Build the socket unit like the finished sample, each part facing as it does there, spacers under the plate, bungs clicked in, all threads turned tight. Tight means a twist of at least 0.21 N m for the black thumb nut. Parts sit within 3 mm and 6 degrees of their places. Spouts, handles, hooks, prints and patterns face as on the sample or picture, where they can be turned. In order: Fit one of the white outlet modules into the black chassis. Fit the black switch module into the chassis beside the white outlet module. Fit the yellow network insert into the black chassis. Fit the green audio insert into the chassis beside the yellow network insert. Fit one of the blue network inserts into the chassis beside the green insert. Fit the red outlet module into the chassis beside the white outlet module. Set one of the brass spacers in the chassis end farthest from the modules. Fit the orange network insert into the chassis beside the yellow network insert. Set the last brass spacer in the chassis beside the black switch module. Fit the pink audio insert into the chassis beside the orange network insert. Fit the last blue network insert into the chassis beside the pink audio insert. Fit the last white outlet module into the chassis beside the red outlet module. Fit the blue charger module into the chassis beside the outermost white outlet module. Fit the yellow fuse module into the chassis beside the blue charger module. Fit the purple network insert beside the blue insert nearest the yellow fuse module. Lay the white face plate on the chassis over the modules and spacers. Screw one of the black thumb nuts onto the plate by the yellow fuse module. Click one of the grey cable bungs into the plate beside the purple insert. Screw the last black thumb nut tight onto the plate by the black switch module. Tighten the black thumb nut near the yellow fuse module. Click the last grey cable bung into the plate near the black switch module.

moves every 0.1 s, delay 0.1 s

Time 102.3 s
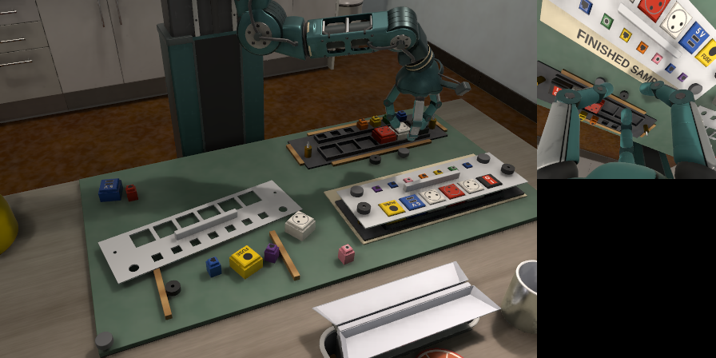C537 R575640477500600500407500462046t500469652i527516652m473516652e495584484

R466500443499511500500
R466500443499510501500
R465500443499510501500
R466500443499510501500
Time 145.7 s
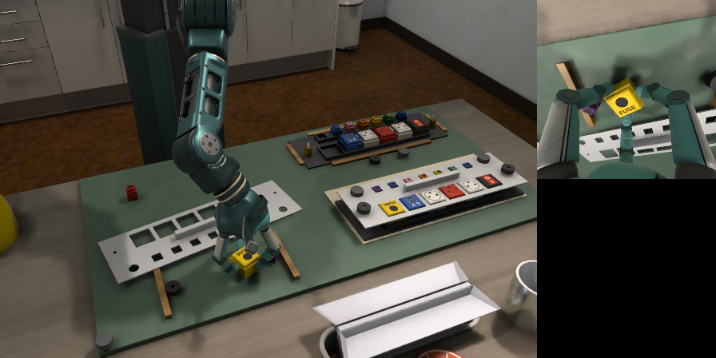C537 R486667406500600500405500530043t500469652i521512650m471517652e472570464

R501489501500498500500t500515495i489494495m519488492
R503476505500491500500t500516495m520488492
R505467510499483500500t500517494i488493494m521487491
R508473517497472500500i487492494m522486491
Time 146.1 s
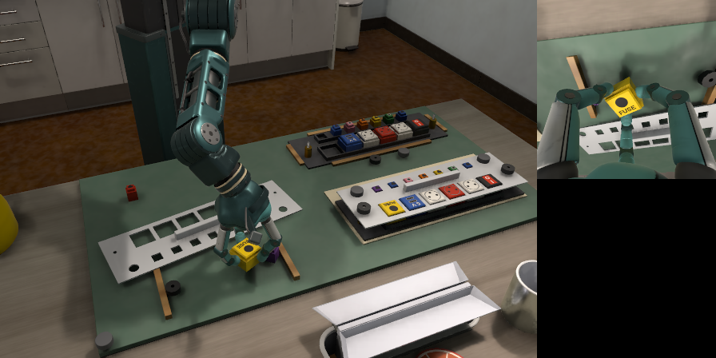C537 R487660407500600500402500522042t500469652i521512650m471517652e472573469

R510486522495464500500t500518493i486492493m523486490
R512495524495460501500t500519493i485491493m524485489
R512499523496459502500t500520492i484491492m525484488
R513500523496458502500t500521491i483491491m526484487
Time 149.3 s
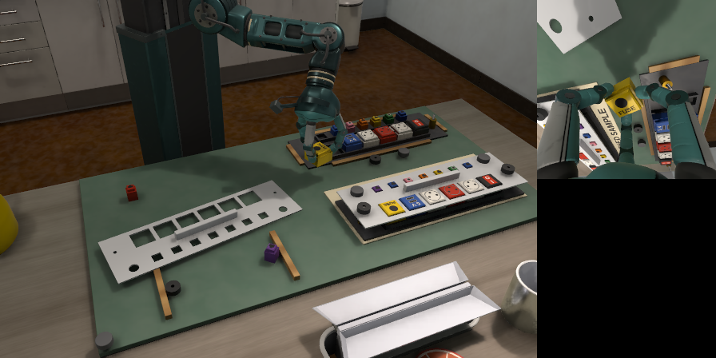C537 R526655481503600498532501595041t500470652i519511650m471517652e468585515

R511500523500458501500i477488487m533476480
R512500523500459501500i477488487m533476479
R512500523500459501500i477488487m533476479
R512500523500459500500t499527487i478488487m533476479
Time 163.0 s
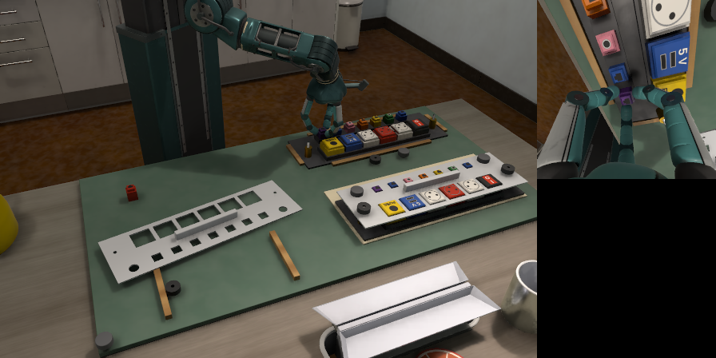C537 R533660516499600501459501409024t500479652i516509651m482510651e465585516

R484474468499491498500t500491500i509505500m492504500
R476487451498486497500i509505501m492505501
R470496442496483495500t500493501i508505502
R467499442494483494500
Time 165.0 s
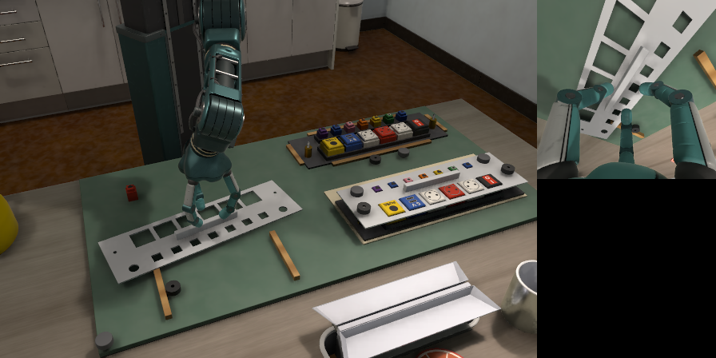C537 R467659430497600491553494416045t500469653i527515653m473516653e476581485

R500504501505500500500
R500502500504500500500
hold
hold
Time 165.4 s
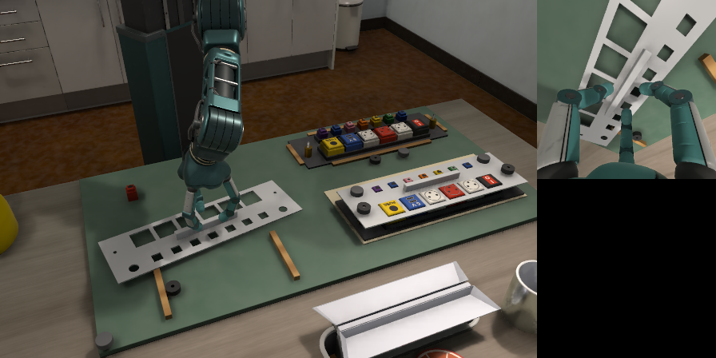C537 R467661431497600497553499415045t500469653i527515653m473516653e476578478

hold
hold
hold
R501505500t500506500i494497500m505497500
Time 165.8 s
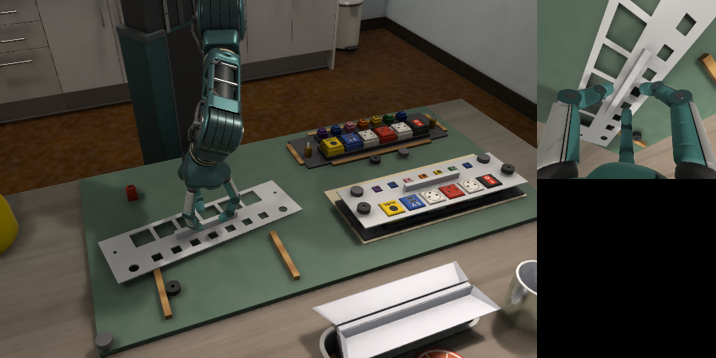C537 R467661431497600497553500415045t500469653i527515653m473516653e476578478

R501509499501500500500t500511500i490494500m510494500
R501512499t500512500i489493500m511494500
R500511499t500512500i488493500m511494500
R500508501t500502499i497498498m503498498
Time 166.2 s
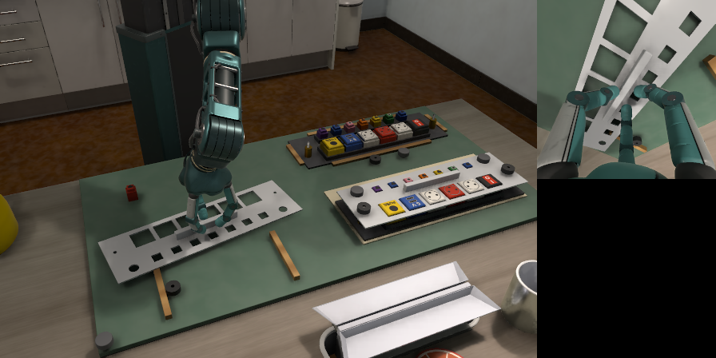C537 R467665430497600498553500415024t500480653i517510653m482510653e476577475

Rt500504497i493496495m507496496
Rt500510494i487493491m512493492
Rt500514492i484491489m515491490
Rt500513493i486492491m513492491
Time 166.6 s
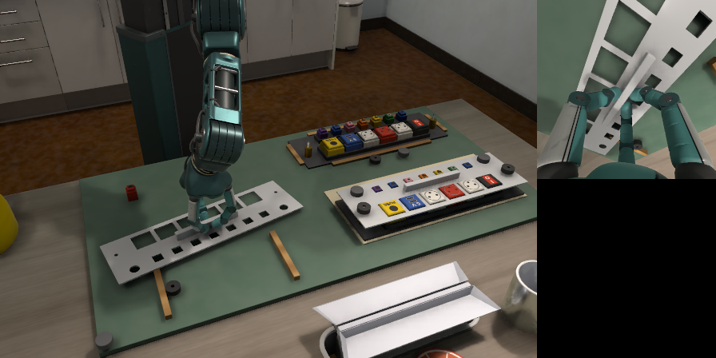C537 R467666431497600498553500415012t500482652i511506650m489506649e476576474

Rt500515493i486492492m512493493
Rt500516493i488493493
Ri488493493
R500499500
R500494500
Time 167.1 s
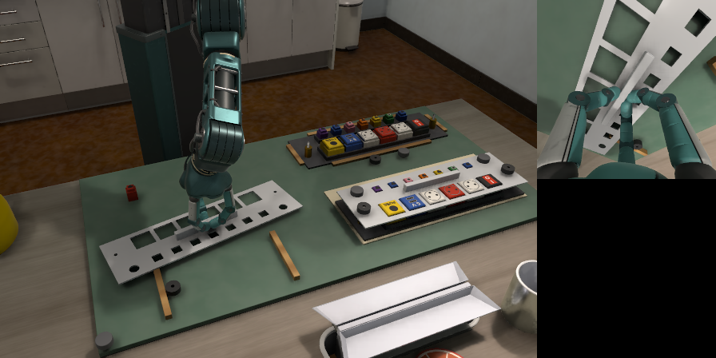C537 R467666430497600498553500415008t500481652i508504648m492505648e476576474

R500489498
R499485488
R499483476
R500480463500498500500
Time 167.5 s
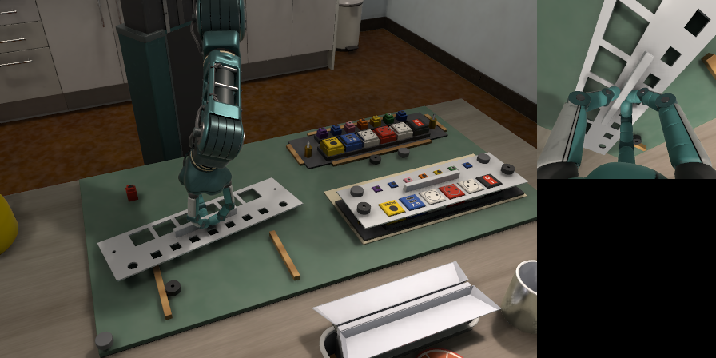C537 R467663429497600498553500415008t500481652i508504649m492504648e476576474

R503477459500495500500
R514475468500487500500
R527477485501480500500
R536484504501475500500
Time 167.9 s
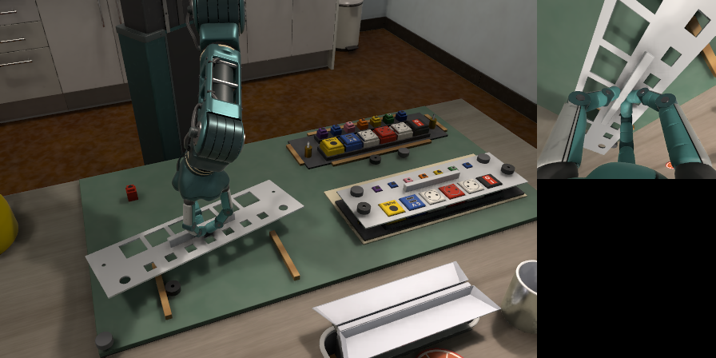C537 R468654414497600498560500420008t500481652i508504649m492504648e478568461

R541491517500473500500
R542498526500473500500
R543499529500473500500
R542500531500474500500
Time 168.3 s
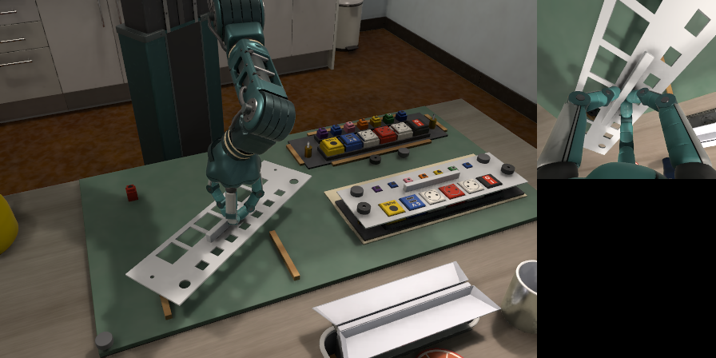C537 R485649419498600498585501447008t500481652i507504649m492504648e485575472

R542500533500474500500
R540500535500475500500
R539500537500476500500
R538500538501476499500
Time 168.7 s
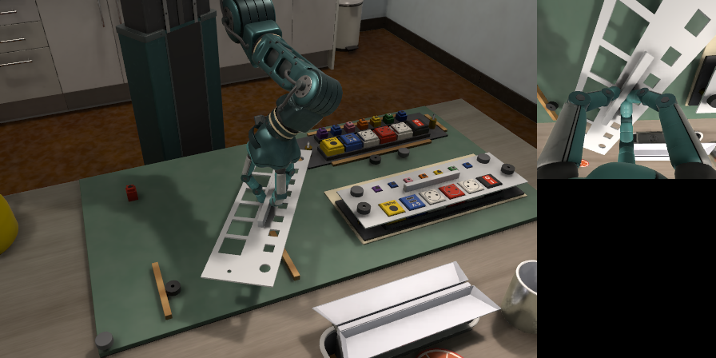C537 R502649432498600497598501481008t500481652i507504649m492504648e489580487

R537500539500476499500
R536500540500476499500
R534500541500476500500
R533500542500476499500
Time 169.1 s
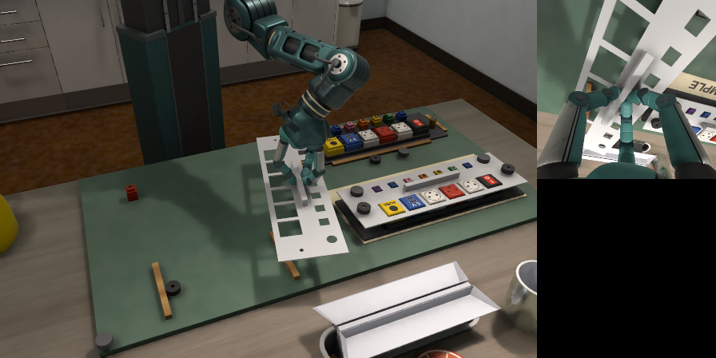C537 R517649448499600496599501515008t500481652i507504649m492504648e489583499

R531500544500476499500
R530500545500475499500
R529499545500475500500
R527500545499474500500
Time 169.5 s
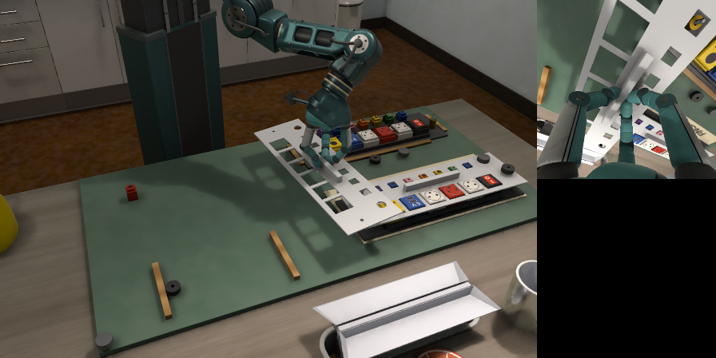C537 R530649465501600495588501548008t500481652i507504649m492504648e487584507

R526500545499473500500
R524500543500473500500
R523499542500474500500
R522500540499474500500
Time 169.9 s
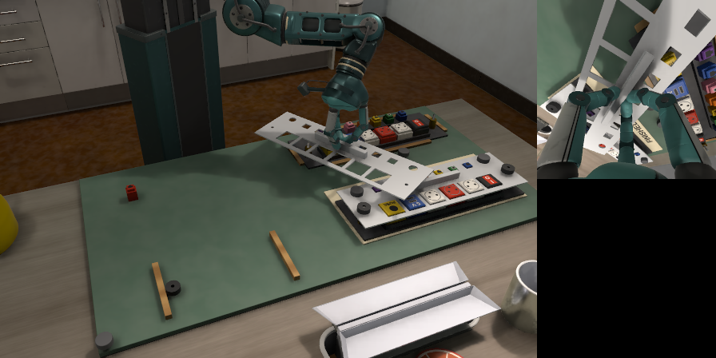C537 R541649484502600494564503577008t500481652i507504649m492504648e487585511

R521500539499473500500
R519499537499473500500
R519499536499473501500
R518500534499473501500
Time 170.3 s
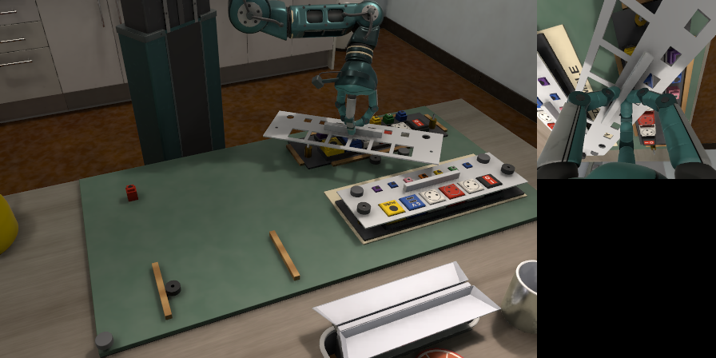C537 R550649500504600493531505595008t500481652i507504649m492504648e488584514

R518500533499473501500
R518499531499474501500
R518499530500475501500
R515501525500478501500
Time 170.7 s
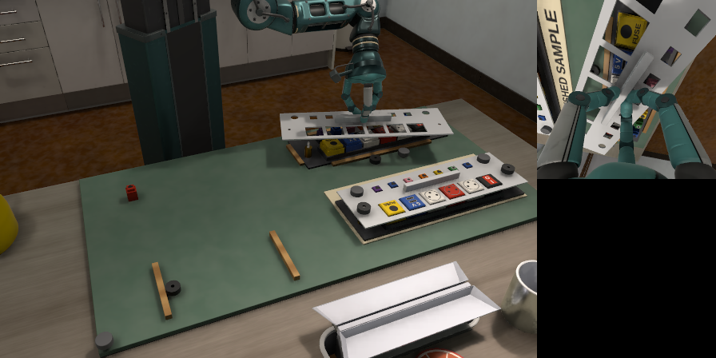C537 R558649513504600493493507599008t500481652i507504649m492504648e491584517

R511503520499481501500
R507506512499488500500
R502509506500494500500
hold
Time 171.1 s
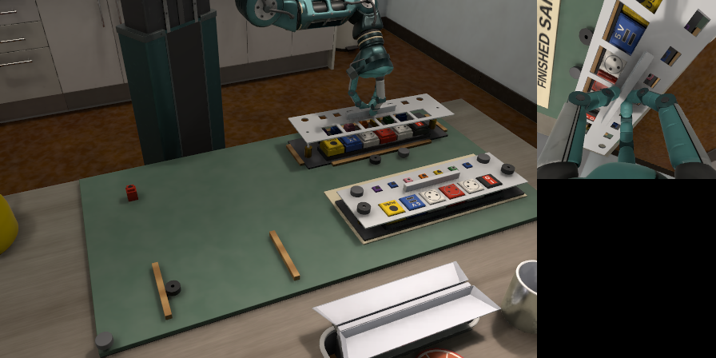C537 R563651522504600493467508594008t500481652i507504648m492504648e493583520

R499502500
hold
hold
hold
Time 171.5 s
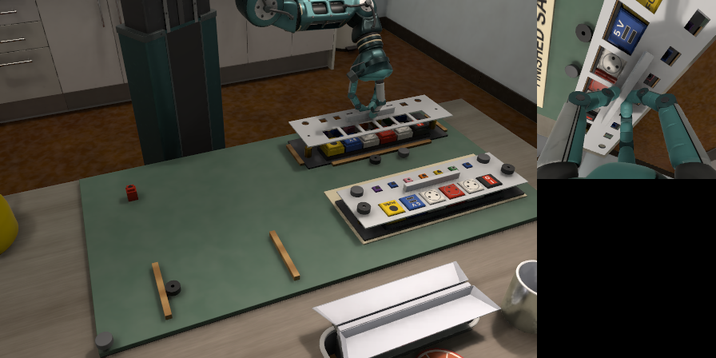C537 R563653522505600493466508594008t500481652i507504648m492504648e493583520

R500502500
R499505501
R499506501
R500505500
R500504500
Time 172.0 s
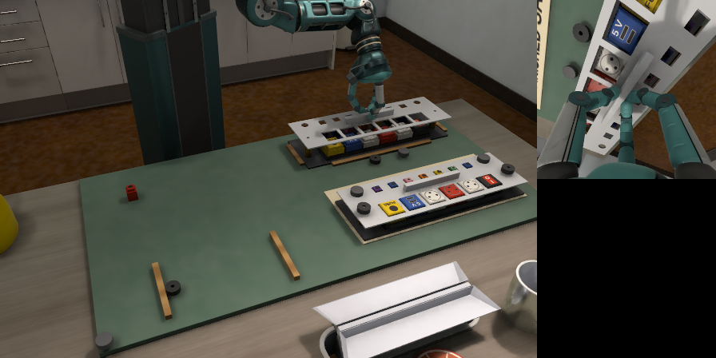C537 R562654522504600493466508594008t500481652i507504648m492504648e493583520

R500504500
R500504500
R500504500
R500505500
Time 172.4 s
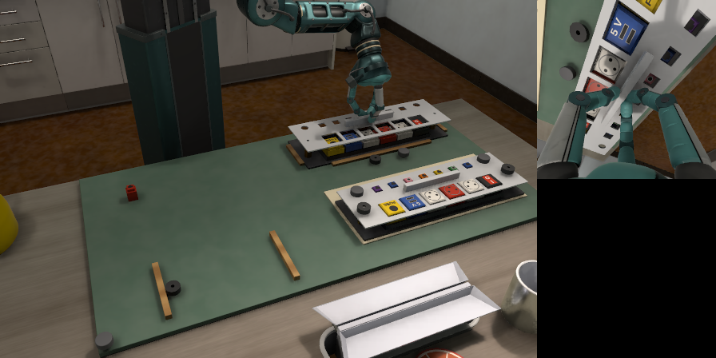C537 R562656522505600493466508594008t500481652i507504648m492504648e494583520

R500507500
R500508500
R500507500
R500505500
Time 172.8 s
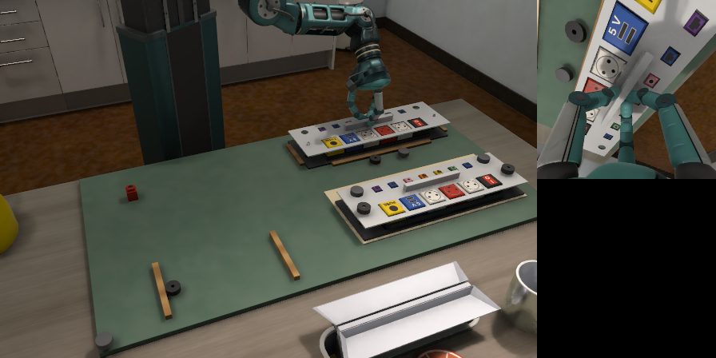C537 R562659522505600493466508594008t500481652i507504648m492504648e495583521

R500504500
hold
R500503500501499500500
hold
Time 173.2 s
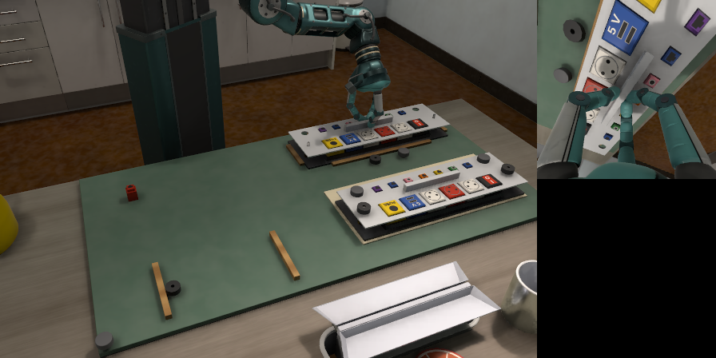C537 R562660522505600493466508594007t500481652i507504648m493504648e495583521

hold
R500502500t500513494i492495495m507496496
R500500500t500504498i497498498m502499498
Rt500499500i501500500m499500500
R500500500t500499500i501501500m499501500
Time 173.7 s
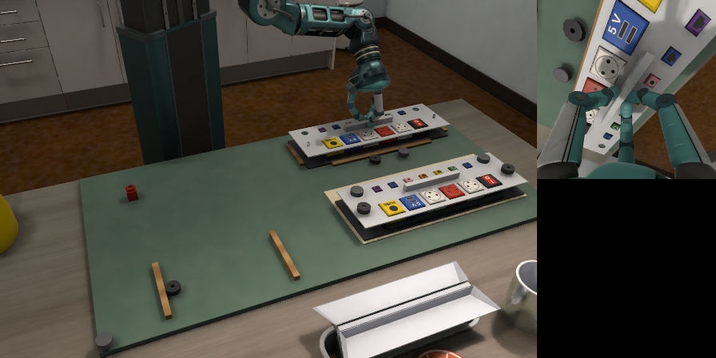C537 R562660522505600494465508593008t500480652i507504648m493504648e495583520

Rt500498500i502501500m498501500
R499499500t500498500i502501500m498501500
R500496499t500495499i508505501m493504501
R500492499t500495500i511506503m490506503
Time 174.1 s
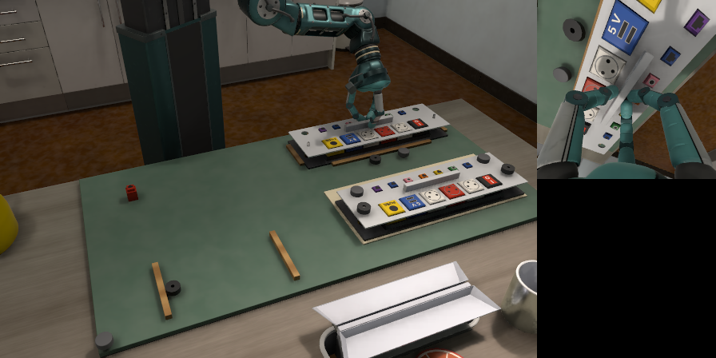C537 R562660522505600494465507593013t500477652i510506648m490506648e495583520

R500485500t500497500i510506503m490506504
R499480500t500500501m493504503
R500479500t500501500i504502501m496502502
R500484500m498501501
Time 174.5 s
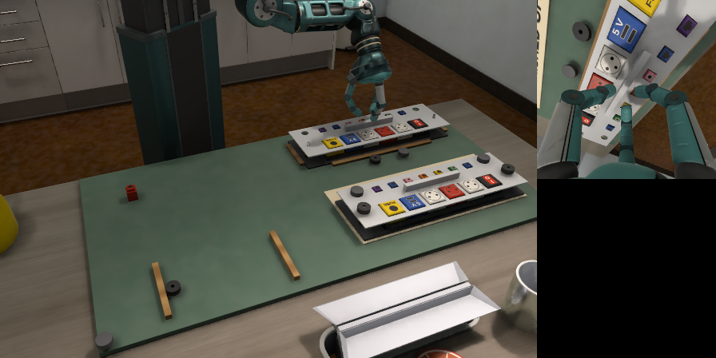C537 R562653522505600494465507593032t500474653i520512651m480512651e493583520

R500491500i502501501m498501501
hold
hold
R500500500
B500500499
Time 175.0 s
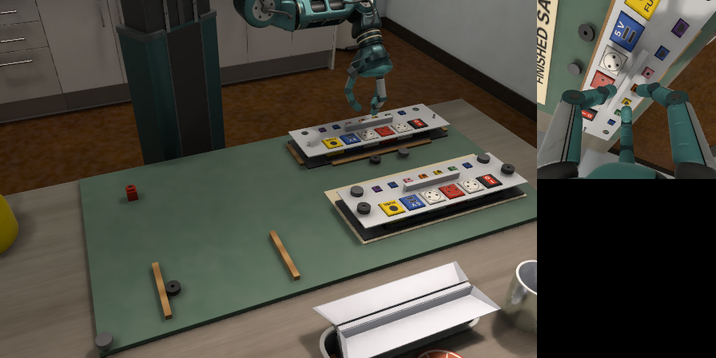C537 R562650522505600494465507593034t500474652i522513652m478513653e492583519

B495500492
B487500479
B476501463
R498499501 B467501450
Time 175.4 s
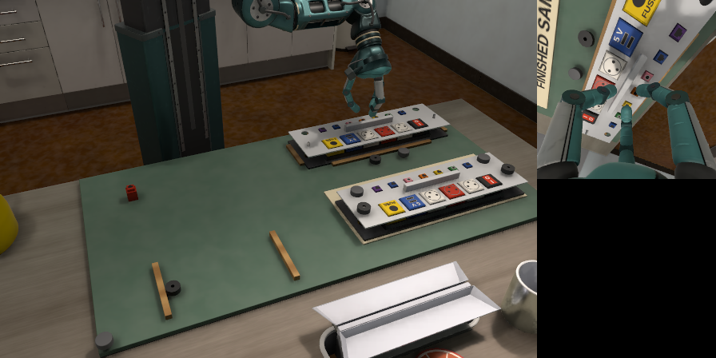C537 R560650520504600494469507595035t500474652i522513652m478513653e490583520

R497498501 B459502439
B454503431
R499500500499501500500 B451503424
B450503423
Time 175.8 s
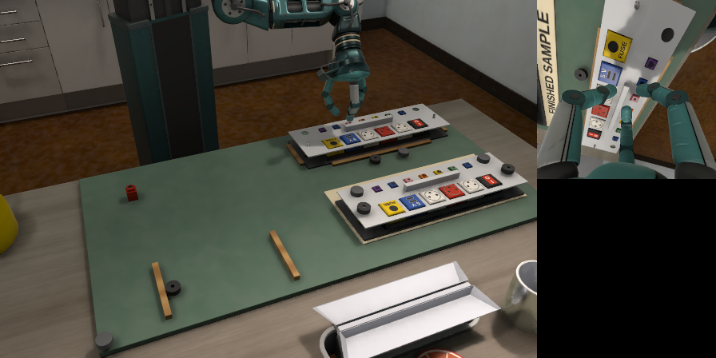C537 R545650514504600493486507599035t500474652i522513652m478513653e478583526

B451503424
B454503428
B458503436
B465502447
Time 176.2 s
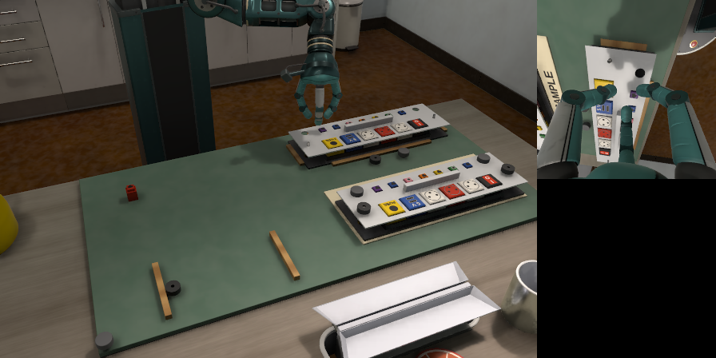C537 R525650510502600492510508599035t500474652i522513652m478513653e461583539

B474501461
B484501476
R502501499 B495501488
B506501489
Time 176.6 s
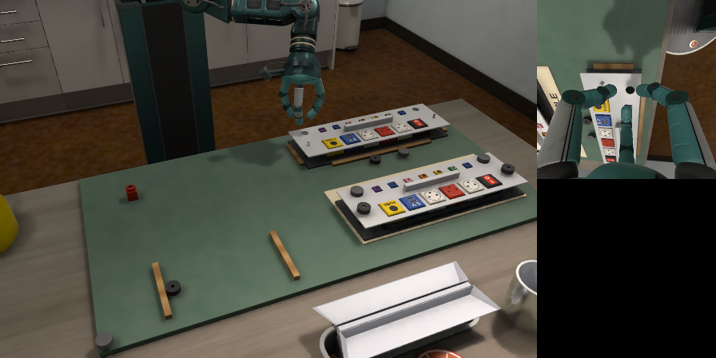C537 R518650511501600491518508598035t500474652i522513652m478513653e457583544

B518500478
B530500459
R500501497 B540498443
R500501496 B549497432
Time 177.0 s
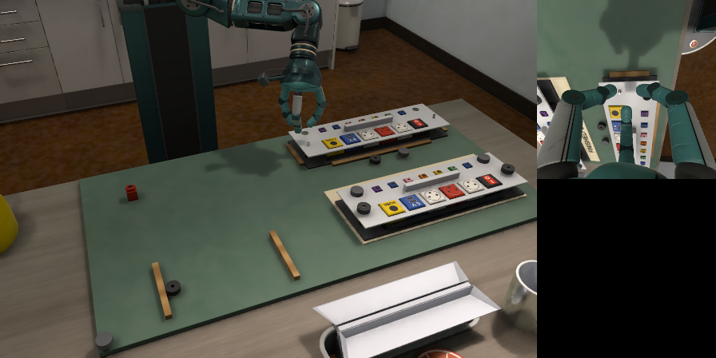C537 R517650498500600491525509597035t500474652i522513652m478513653e457583537

B555497425
B558496423
B558496420
B556496423
